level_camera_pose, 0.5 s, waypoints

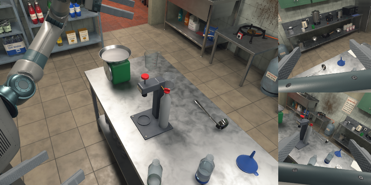R -187 469 268, 57 21 79, 82 -26 -52, 128. L -31 311 845, 96 26 -2, -1 -4 -100, 128. Camera 1112, 0 66 75, 100 0 0
R453617317557521579582474448128 L492578461596526498499496400128

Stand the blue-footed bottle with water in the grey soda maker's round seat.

R453617317557521579581474448128 L497587453588532466465498406128
